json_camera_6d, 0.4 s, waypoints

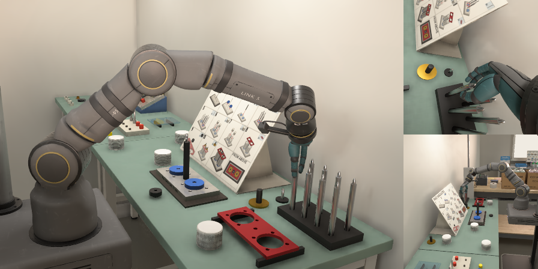R 233 89 994, -3 96 29, 43 -25 87, 24, tips 13 22 104, 20 58 105, 6 58 105. Base. Camera 1340, 3 -96 -29
{"arm": {"position": [0.233, 0.089, 0.994], "rotation": [-0.903, -0.147, 0.403, 0.429, -0.246, 0.869], "gripper": 0.024, "thumb": [0.013, 0.022, 0.104], "index": [0.020, 0.058, 0.105], "middle": [0.006, 0.058, 0.105]}, "base": [0.000, 0.000, 0.000]}

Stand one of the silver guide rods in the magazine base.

{"arm": {"position": [0.233, 0.089, 0.995], "rotation": [-0.903, -0.146, 0.404, 0.429, -0.246, 0.869], "gripper": 0.014, "thumb": [0.013, 0.026, 0.104], "index": [0.020, 0.052, 0.106], "middle": [0.006, 0.054, 0.105]}, "base": [0.000, 0.000, 0.000]}
